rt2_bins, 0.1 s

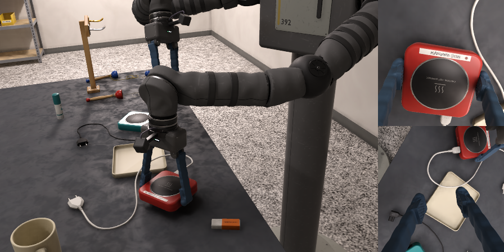R 504 -159 216, 24 32 -92, 94 15 30, 48. L 676 9 39, 9 1 -100, 19 -98 0, 110. Camera 1120 596 565, -60 -66 -44, -72 69 -6

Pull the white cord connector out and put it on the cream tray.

0 141 134 120 143 134 104 157 128 128 136 128 128 150 53
